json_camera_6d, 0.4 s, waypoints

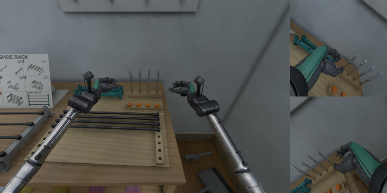R 145 -48 624, -72 -13 68, 64 -51 58, 26, tips 15 27 125, 24 67 126, 6 68 126, -10 41 66, -22 39 59. L -150 -64 617, 72 -12 68, 63 51 -58, 26, tips 15 -27 125, 24 -67 125, 7 -67 125, -10 -40 66, -21 -39 59. Base. Head 0 27. Camera 472, 0 -80 -60
{"right": {"position": [0.145, -0.048, 0.624], "rotation": [-0.273, -0.851, -0.448, 0.637, -0.509, 0.579], "gripper": 0.026, "thumb": [0.015, 0.027, 0.125], "index": [0.024, 0.067, 0.126], "middle": [0.006, 0.068, 0.126], "ring": [-0.010, 0.041, 0.066], "little": [-0.022, 0.039, 0.059]}, "left": {"position": [-0.150, -0.064, 0.617], "rotation": [0.278, -0.849, -0.450, 0.633, 0.514, -0.579], "gripper": 0.026, "thumb": [0.015, -0.027, 0.125], "index": [0.024, -0.067, 0.125], "middle": [0.007, -0.067, 0.125], "ring": [-0.010, -0.040, 0.066], "little": [-0.021, -0.039, 0.059]}, "base": [0.000, 0.000, 0.000], "head": [0.001, 0.471]}

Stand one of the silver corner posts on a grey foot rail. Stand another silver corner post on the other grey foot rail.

{"right": {"position": [0.103, -0.069, 0.683], "rotation": [-0.127, -0.863, -0.490, 0.709, -0.424, 0.564], "gripper": 0.026, "thumb": [0.015, 0.026, 0.125], "index": [0.024, 0.068, 0.126], "middle": [0.006, 0.068, 0.126], "ring": [-0.010, 0.041, 0.065], "little": [-0.021, 0.039, 0.059]}, "left": {"position": [-0.112, -0.090, 0.675], "rotation": [0.123, -0.864, -0.489, 0.711, 0.420, -0.564], "gripper": 0.025, "thumb": [0.015, -0.027, 0.125], "index": [0.024, -0.067, 0.126], "middle": [0.007, -0.067, 0.125], "ring": [-0.010, -0.040, 0.065], "little": [-0.021, -0.039, 0.059]}, "base": [0.000, 0.000, 0.000], "head": [0.002, 0.471]}
